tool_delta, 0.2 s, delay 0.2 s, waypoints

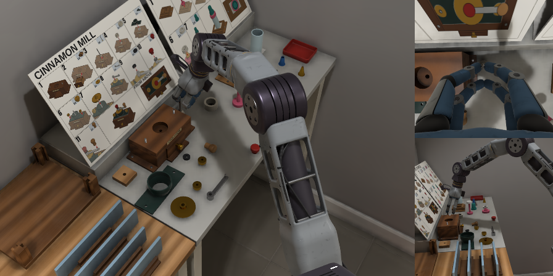R -61 1115 1130, -29 94 18, 55 1 83, 3, tips 18 -11 146, 18 8 147, -18 6 145, -18 -6 146. Camera 1194, 0 75 66, 100 -1 0

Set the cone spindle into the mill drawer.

R514500462500500500497t500510496i500485494m500489495r500511495
